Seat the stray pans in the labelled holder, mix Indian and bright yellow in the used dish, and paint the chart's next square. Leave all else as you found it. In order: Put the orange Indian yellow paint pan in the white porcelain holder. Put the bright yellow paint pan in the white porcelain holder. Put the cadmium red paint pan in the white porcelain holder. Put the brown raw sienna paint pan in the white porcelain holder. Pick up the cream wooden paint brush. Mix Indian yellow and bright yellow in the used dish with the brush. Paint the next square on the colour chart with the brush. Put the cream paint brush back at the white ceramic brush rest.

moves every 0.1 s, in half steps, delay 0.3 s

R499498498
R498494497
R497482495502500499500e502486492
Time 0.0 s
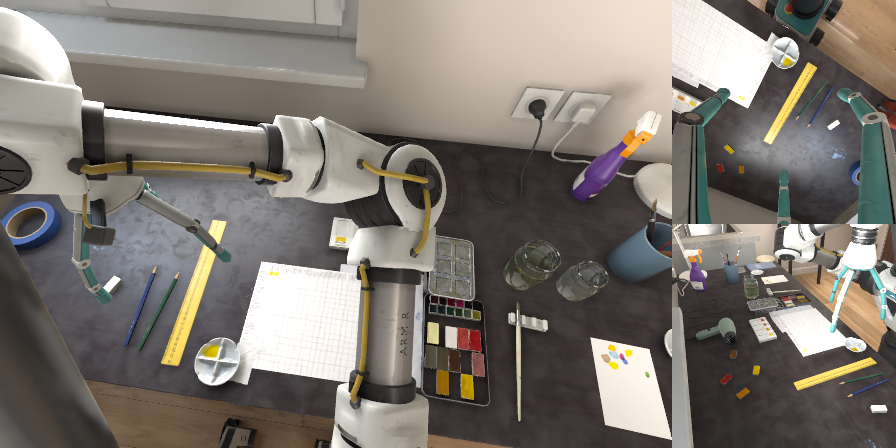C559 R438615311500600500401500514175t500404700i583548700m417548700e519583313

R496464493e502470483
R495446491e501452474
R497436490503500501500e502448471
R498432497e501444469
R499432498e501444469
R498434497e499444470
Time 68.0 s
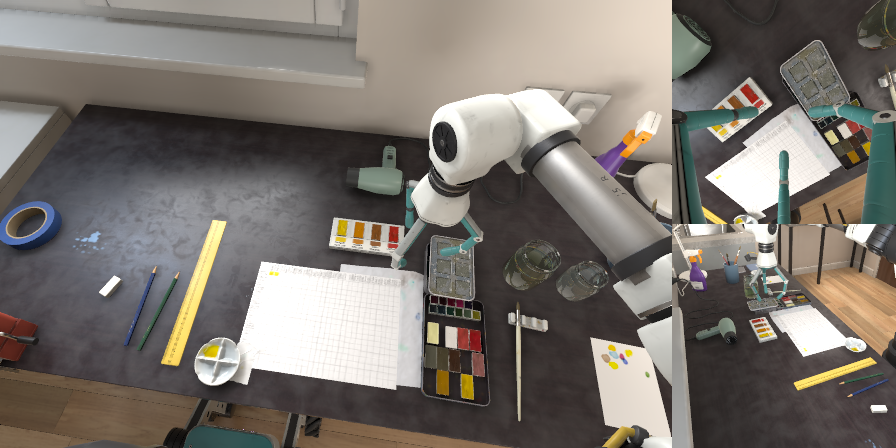C559 R541645326500600501525501403127t500429697i560535697m440534697e578570244

Rm499501500
R501496497t500504500i497499500m503499500
R506496490500494500500t500511500i493496500m508496500
R515496482500488500500t500511499i490494500m510494500
R530494464500476500500t500511500i490494500m510494500
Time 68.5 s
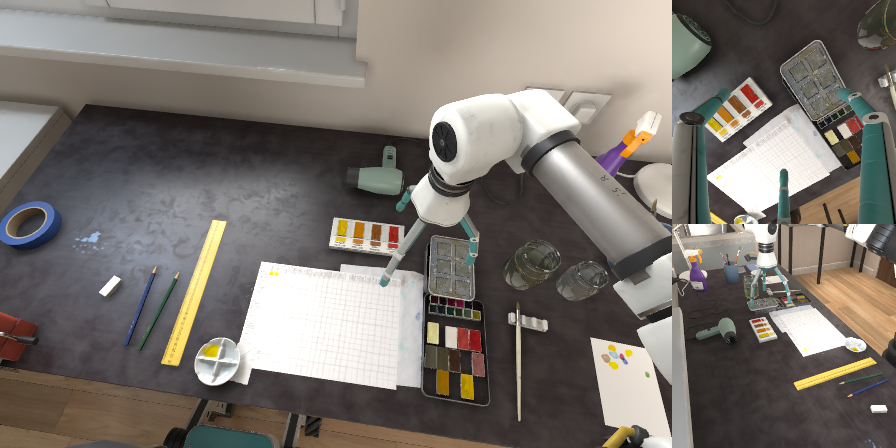C559 R541645326500600501525501403175t500404700i583548699m417548699e578570244

R544492452500466500500t500511500i490494500m510494500
R553492439499458498500t500512500i490494500m510494500
R557494435499454498500t500511500i490494500m510494500
R560496433499454498500t500511500i490494500m510494500
R563498429500454500500t500512500i490494500m510494500
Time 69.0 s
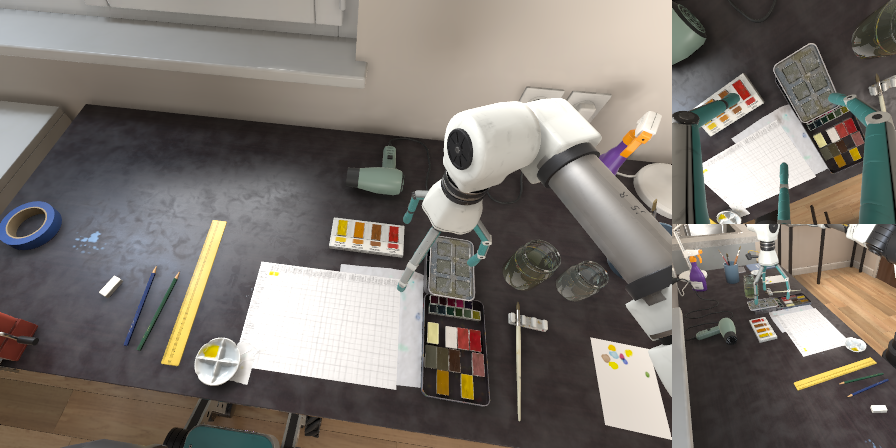C559 R547644320499600501540501408143t500423700i568539700m433539700e580575235

R565500428500452500500t500511500i490494500m510494500
R565504428500452500500t500511500i490494500m510494500
R565508428499452498500t500512500i490494500m510494500e486554423
R566512427499452498500t500512500i490494500m510494500
R570516425499452498500t500512500i490494500m510494500
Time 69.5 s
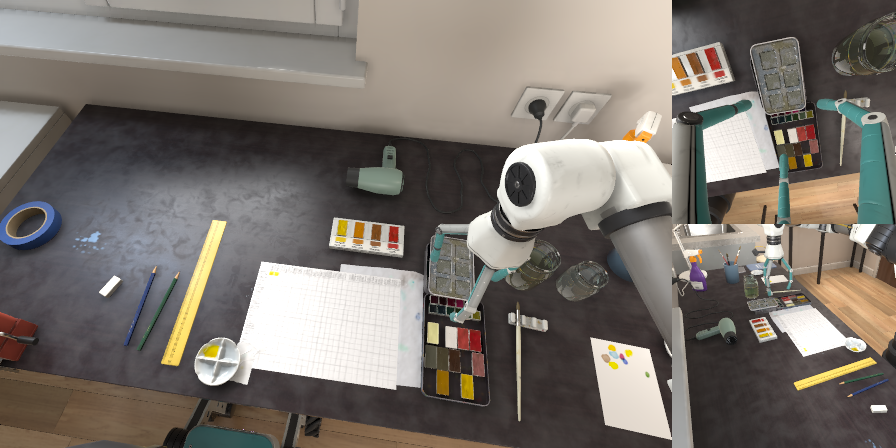C559 R561644305499600501569501428106t500441700i552530700m448530700e580585217

R571522422499452498500t500512500i489494500m510494500
R567526424499456498500t500512500i489494500m511494500
R560528433499460498500t500512500i489494500m511494500e477520437
R547534445499468498500t500512500i489494500m511494500e480514449
R537540460499476498500t500513500i489494500m511494500e484512465
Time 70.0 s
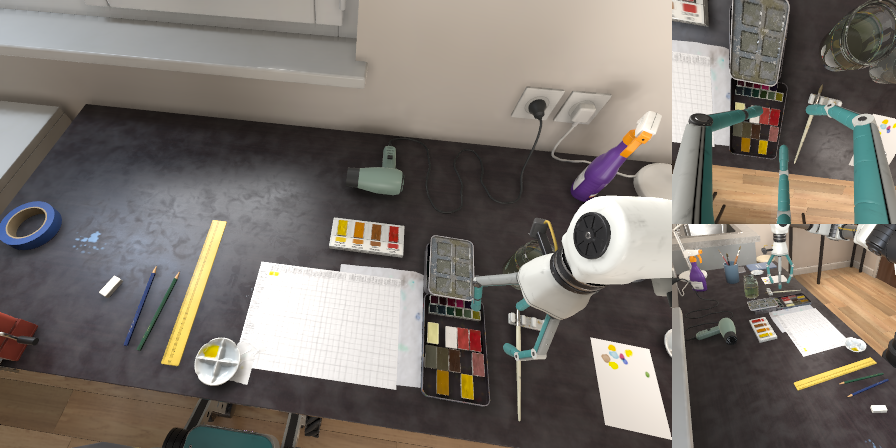C559 R577648290499600501590501456068t500461700i536520700m464521700e575596200

R523542475500486500500t500506500i490494500m510494500
R512540484500492500500t500505500i495497500m505497500
R503528494t500503499i498499499m502499499
Rt500508498i494496498m506496498
R497504499t500501500i499500500m501499500
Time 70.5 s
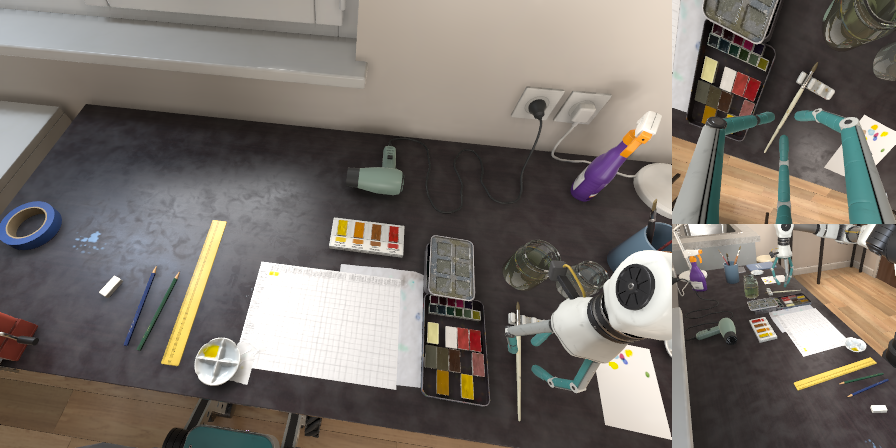C559 R586656280499600500597501475032t500478700i519511700m481511700e572598192

Rt500498501i500500501m500500501
Rt500496501
hold
hold
R499506498
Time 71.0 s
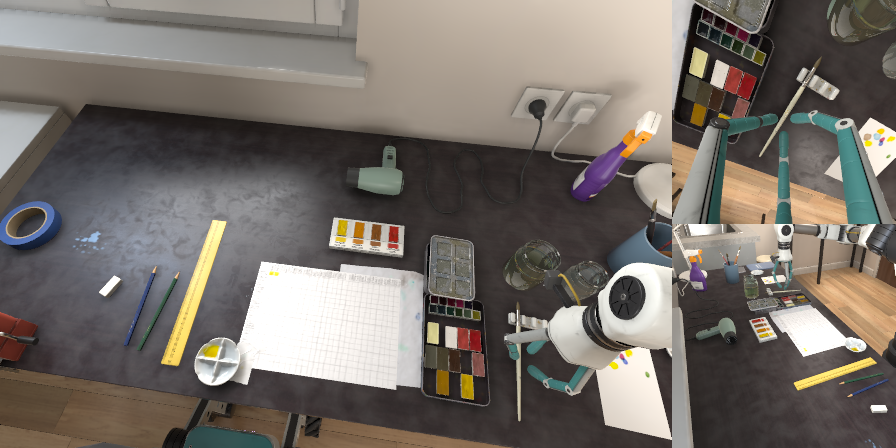C559 R587660280499600500597501476026t500480700i517510699m483510699e572599192

R501514497
R501524497
R501526497
R499524498
R499520498
R497512499
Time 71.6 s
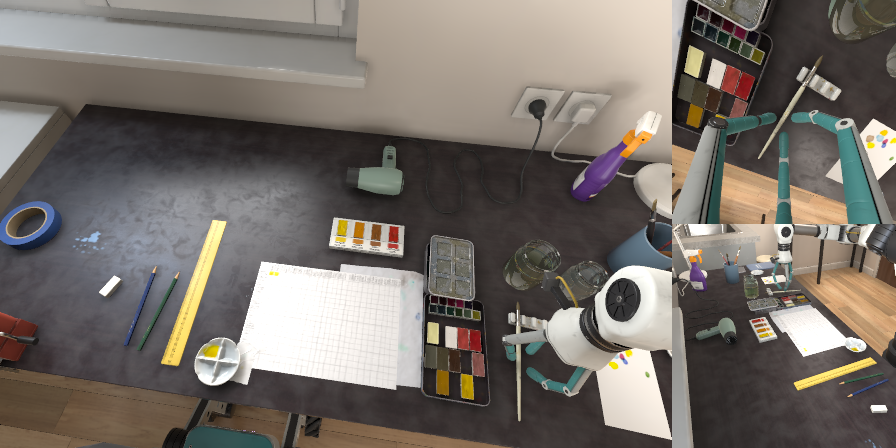C559 R587663279499600500597501476028t500479699i517510700m483510700e571598191

hold
R497504499
Rt500503500i498498500m502499500
Rt500505500i496497500m504498500
hold
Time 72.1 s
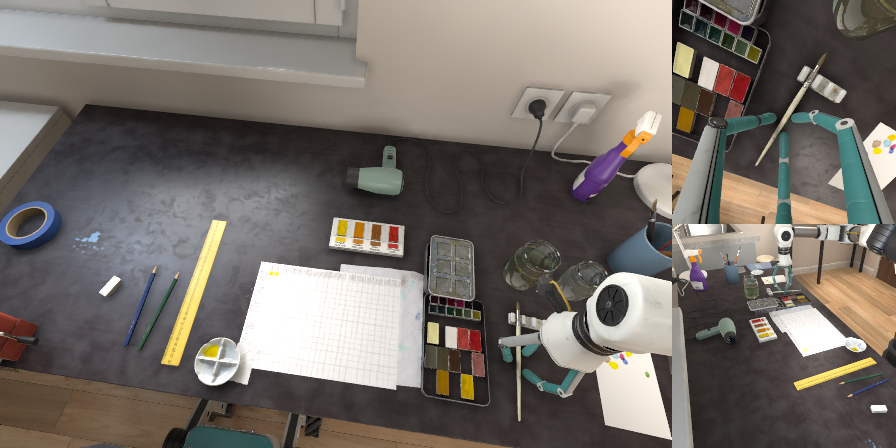C559 R587666280500600500597500476028t500479699i517510699m482510699e571598191

Rt500505500i496497500m504498500
Rt500505500i496498500m504498500
Rt500505500i496498500
Rt500505500i496498500m503498500
Rt500504500i496497500m503498500
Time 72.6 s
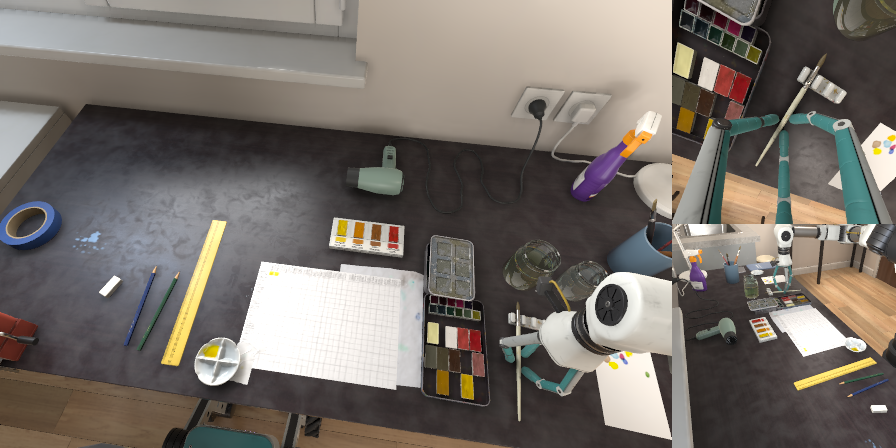C559 R587666280500600500597500476018t500486699i513508699m486508699e571598191

Rm503498500
Rt500501500m503498500
Rt500506498i494496498m505497498
Rt500518493i479487490m519488491
Rt500529487i467480482m531481483
Rt500531485i470479481m530480482
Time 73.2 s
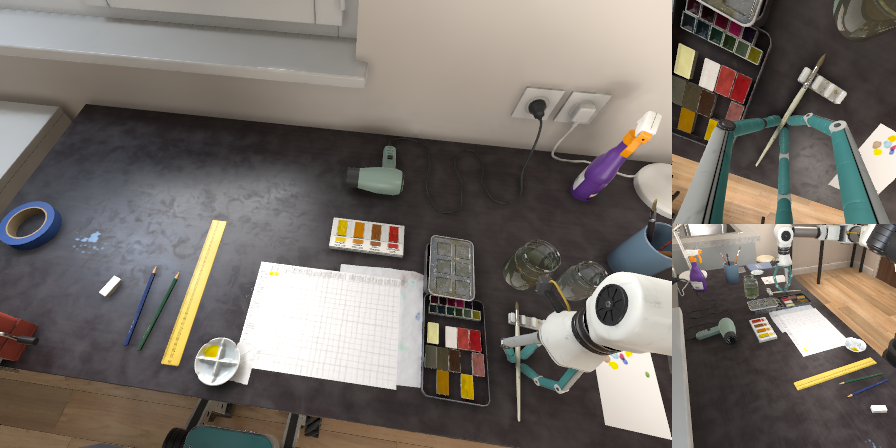C559 R587666280499600501597501476010t500488700i509506700m490506699e571598191

Rt500530486i472479483m528480483
Rt500529487i470479481m531480481
Rt500529487i468478480m532479481
Ri468478479m532479480
hold
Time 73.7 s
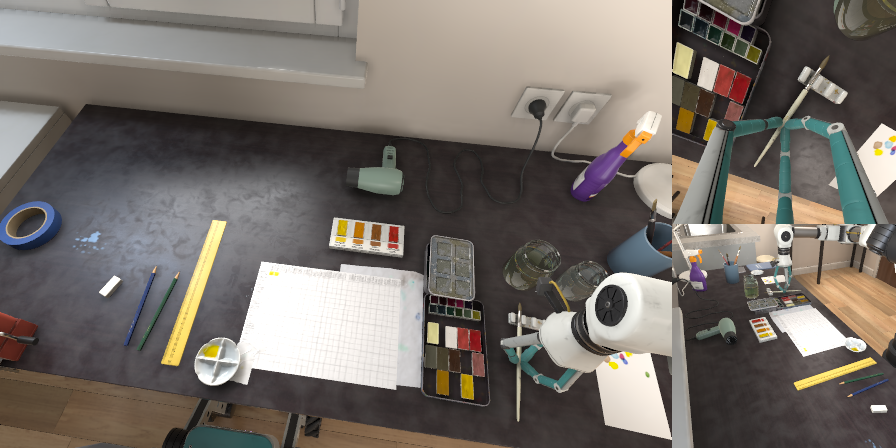C559 R587666280499600501597501476001t500492698i503505697m495505697e571598191

hold
R499482498e500506504
R499464498e501506506
R499438503500510500500t500530486
R499424505498522501500
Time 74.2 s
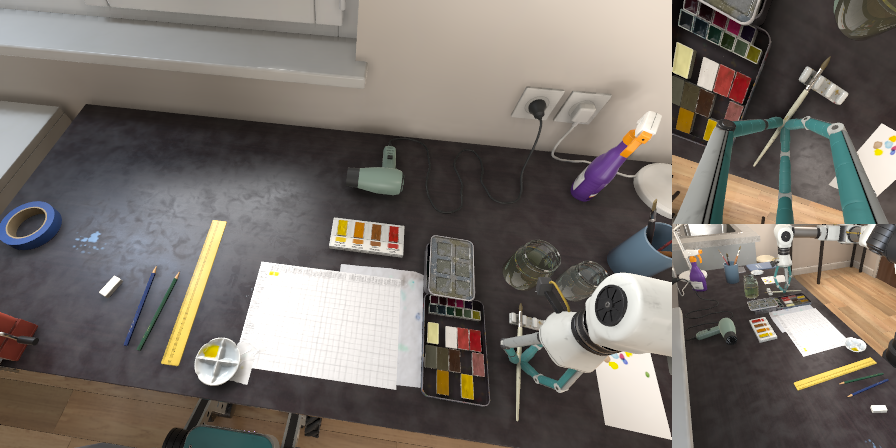C559 R587666280499600500597501476001t500492698i502505697m496505697e571599191

R497424511495534503500m533479480
R498438513494542506500e517470529
R497452515494546506500e516468528
R499462514494548506500e513474527
R499466514496546505500e512482528
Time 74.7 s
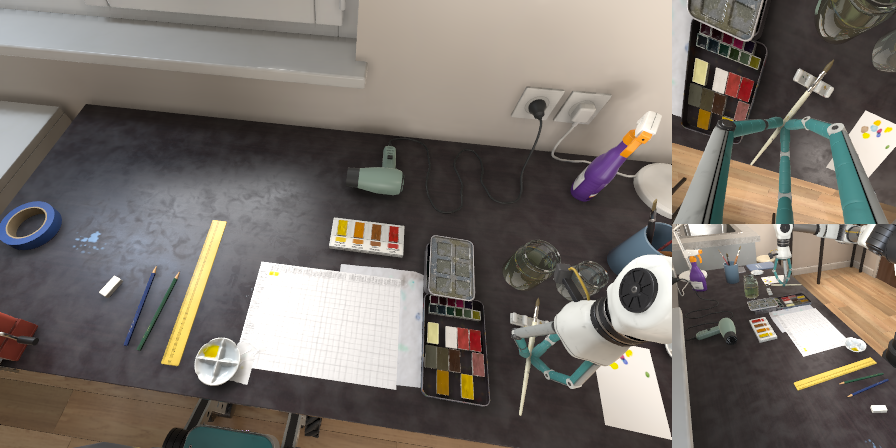C559 R587653281498600499593501463001t500492698i502506697m495505697e573596195

R499468514496546505500
R498470513496546505500
R499470514494548506500
R497472515495548507500
R498470517496546509500
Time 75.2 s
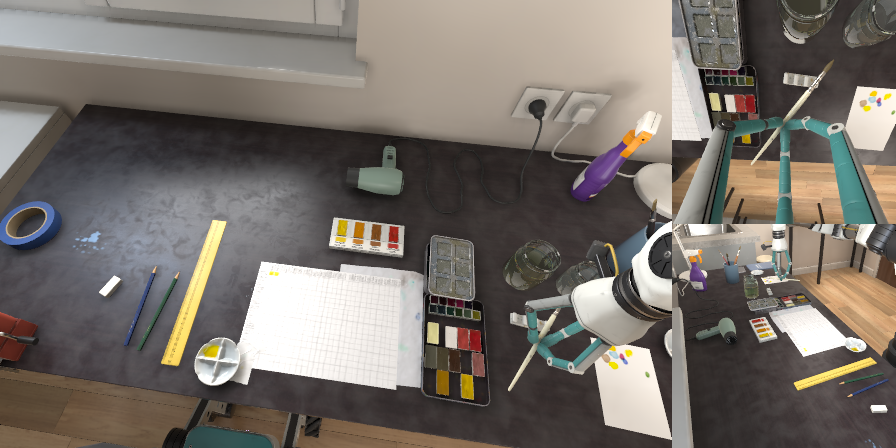C559 R587646284493600497574503433001t500492698i502506697m495505697e576592201

R499470519496546509500
R501470522497546511500
R501472525498546513500
R502472527499544514500
R501472530501544518500
